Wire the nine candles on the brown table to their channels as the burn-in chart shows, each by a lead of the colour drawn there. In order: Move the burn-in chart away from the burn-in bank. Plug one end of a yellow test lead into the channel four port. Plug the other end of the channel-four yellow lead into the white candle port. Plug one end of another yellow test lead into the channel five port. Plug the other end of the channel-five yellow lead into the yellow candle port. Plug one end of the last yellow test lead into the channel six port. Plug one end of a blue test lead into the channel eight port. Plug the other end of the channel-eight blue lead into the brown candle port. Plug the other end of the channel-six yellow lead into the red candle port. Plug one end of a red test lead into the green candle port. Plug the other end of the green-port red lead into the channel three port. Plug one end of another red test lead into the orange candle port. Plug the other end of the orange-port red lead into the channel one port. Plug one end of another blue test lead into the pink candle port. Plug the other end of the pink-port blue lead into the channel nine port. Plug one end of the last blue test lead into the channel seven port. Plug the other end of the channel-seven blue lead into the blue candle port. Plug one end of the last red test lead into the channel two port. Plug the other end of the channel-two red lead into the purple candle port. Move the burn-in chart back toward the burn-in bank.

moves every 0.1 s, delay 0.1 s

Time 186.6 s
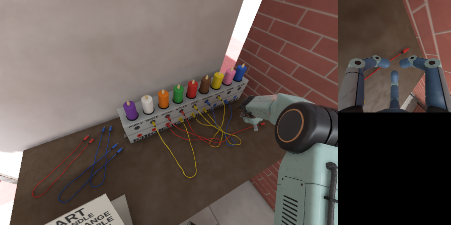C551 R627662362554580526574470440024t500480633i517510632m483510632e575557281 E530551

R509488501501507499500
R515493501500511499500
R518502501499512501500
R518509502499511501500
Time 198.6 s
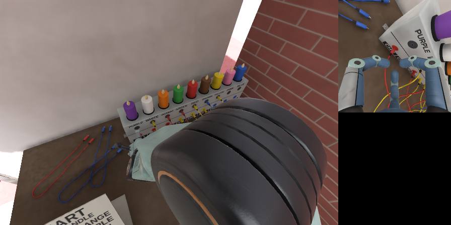C551 R470649322481569570575465556024t500480632i518510633m483510632e516529254 E530551

R489495499494517499500
R489499500494519500500
R488502501494520500500
R488507501494520500500
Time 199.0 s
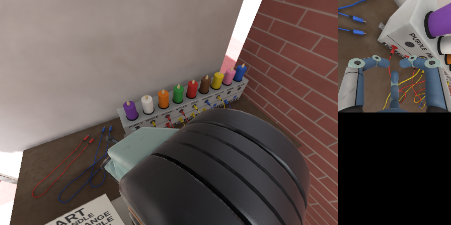C551 R466646321498575566587468538024t500480632i518510633m483510632e511530251 E530551

R490512501494517500500
R493516501496511500500
R496517500498506500500
R499510500
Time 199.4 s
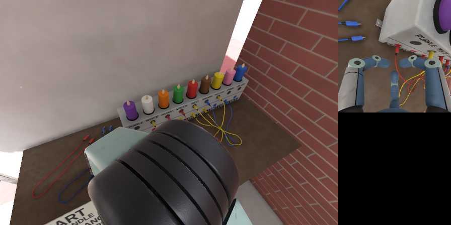C551 R462651321514580559594470518024t500480632i518510633m483510632e503537253 E530551

R500503500
hold
hold
hold
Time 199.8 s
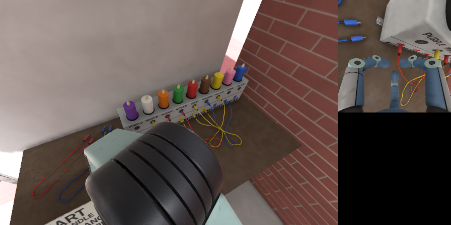C551 R462654321515580558594470517024t500480632i518510633m483510632e501539254 E530551

R501500501
R502500501 B500500502
R503500502500501500500 B500500503
R503500502 B500500504
R504500503500501500500 B500501505
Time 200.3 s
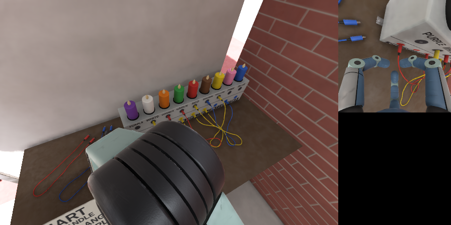C551 R463654322515580558594470516024t500480632i518510633m483510632e502538255 E530551

R505500504 B500501506
R506500505500502500500 B500500507
R507500505 B500500508
R509499505500502500500 B500501509
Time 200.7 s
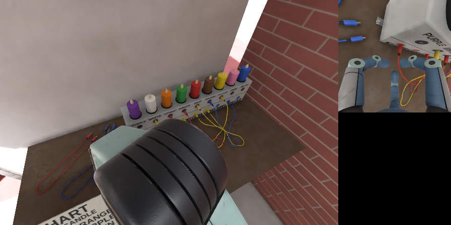C551 R465654324517580558594470514024t500480632i518510633m483510632e503538255 E530551

R509500506500502499500 B500501510
R509500507500502499500 B500501511
R511500507500502500500 B499500512
R512500507500503500500 B499500513
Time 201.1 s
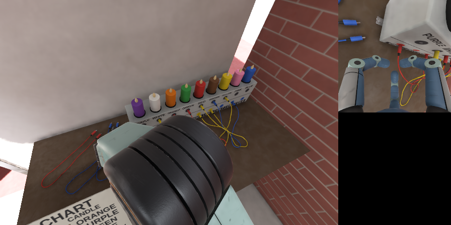C551 R469654326519580557595470511024t500480632i518510633m483510632e505539257 E530551

R512500507500503500500 B500501514
R513500508500503500500 B500501515
R514500509500503500500 B500501516
R515499508500503500500 B500501517
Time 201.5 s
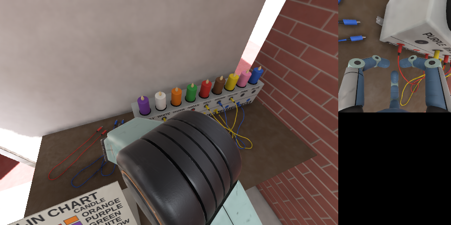C551 R475654330521580556595470507024t500480632i518510633m483510632e507538259 E530551

R516500508500504500500 B500501518
R517501510500504500500 B500501518
R517500509501504500500 B500501519
R519499509501504500500 B500501520
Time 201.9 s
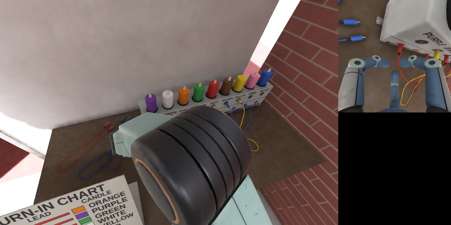C551 R482654334524580555595470502024t500480632i518510633m483510632e510538261 E530551

R519500509500504500500 B500501520
R520500509500504500500 B500501521
R520500509500504500500 B500501522
R521500509500505500500 B500502522
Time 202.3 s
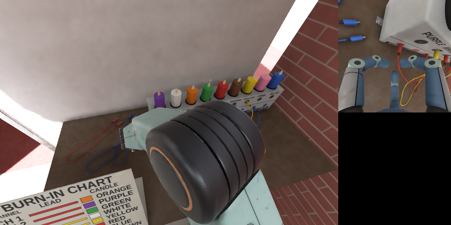C551 R490653337527580554595470497024t500480632i518510633m483510632e513538263 E530551

R522500509500505500500 B500502522
R522500509500505500500 B500501523
R523500508500504500500 B500501524
R524499508500505500500 B500501524
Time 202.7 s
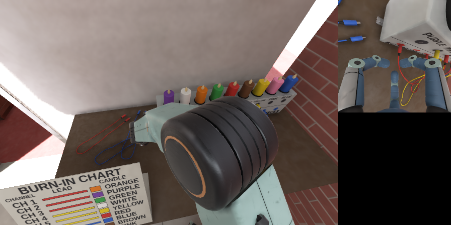C551 R500654341531580551595470489024t500480632i518510633m483510632e518538265 E530551

R524500508500505499500 B500502524
R524500508500505499500 B500502524
R524500507500505500500 B500501525
R525500506500505500500 B499501525
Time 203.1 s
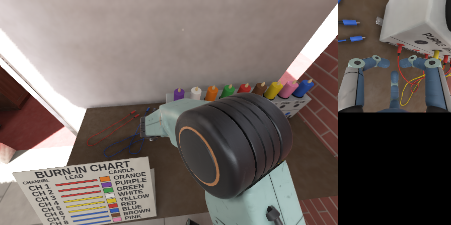C551 R511654344535580549594470482024t500480632i518510633m483510632e523538267 E530551

R526500505500505500500 B499501525
R525500505500505500500 B500502525
R525500506500505500500 B500502525
R526500506500505500500 B500501525
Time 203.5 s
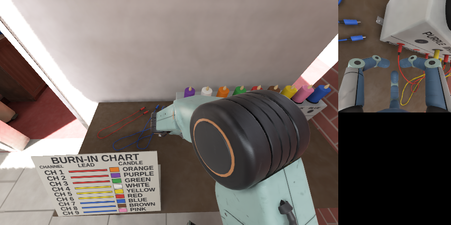C551 R522653347538580546592470475024t500480632i518510633m483510632e528538269 E530551

R526500504500505500500 B500501525
R526500503500505499500 B500501525
R525500503500505499500 B500502525
R525500503500505500500 B500502524
